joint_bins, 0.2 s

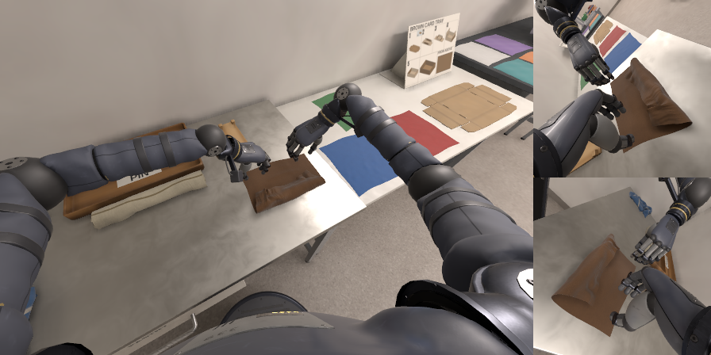R joints 52 34 -43 68 89 -89 -89, 577 -208 937, 12 4 -99, -30 95 0, 44, tips 15 17 124, 21 76 126, 4 77 125, -13 77 122, -28 79 109. L joints 74 25 -93 95 69 -45 2, 520 -32 937, 8 3 -100, -34 94 0, 44, tips 15 -18 125, 21 -76 125, 4 -77 125, -12 -77 122, -27 -79 109. Torso joints 768. Base. Head -9 54. Camera 122 -11 1470, 58 -9 -81, -15 -99 0

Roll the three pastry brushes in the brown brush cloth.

131 123 127 117 127 129 124 118 128 128 128 128 128 128 128 128 128 128 128 128 128 128 128 127 125 128 116 141 131 110 116 128 128 128 128 128 128 128 128 128 128 128 128 128 128 128 128 128 128 128 128 128
